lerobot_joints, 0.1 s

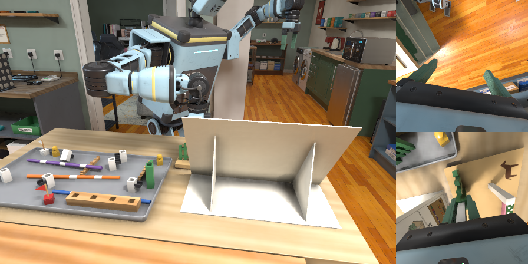R joints 91 70 -79 118 82 -88 13, 405 -348 950, 0 -1 -100, -57 82 -1, 22. L joints 20 119 18 109 125 -98 25, 346 430 1230, 0 0 -100, 0 100 0, 110. Torso joints 470. Base. Camera 943 -937 1339, -62 68 -40, 74 67 1
{"right_j1.pos": 91.0, "right_j2.pos": 70.0, "right_j3.pos": -79.3, "right_j4.pos": 118.5, "right_j5.pos": 81.8, "right_j6.pos": -88.3, "right_j7.pos": 13.3, "right_grip.pos": 20, "left_j1.pos": 20.0, "left_j2.pos": 119.3, "left_j3.pos": 18.3, "left_j4.pos": 108.7, "left_j5.pos": 124.5, "left_j6.pos": -97.5, "left_j7.pos": 25.5, "left_grip.pos": 100, "t1.pos": 469.6, "forward.pos": 0.0, "left.pos": 0.0, "turn_left.pos": 0.0}

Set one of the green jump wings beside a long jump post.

{"right_j1.pos": 90.8, "right_j2.pos": 70.1, "right_j3.pos": -79.4, "right_j4.pos": 118.5, "right_j5.pos": 81.5, "right_j6.pos": -88.0, "right_j7.pos": 13.2, "right_grip.pos": 0, "left_j1.pos": 19.9, "left_j2.pos": 119.4, "left_j3.pos": 18.4, "left_j4.pos": 108.7, "left_j5.pos": 124.5, "left_j6.pos": -97.5, "left_j7.pos": 25.5, "left_grip.pos": 100, "t1.pos": 469.6, "forward.pos": 0.0, "left.pos": -0.1, "turn_left.pos": 0.0}
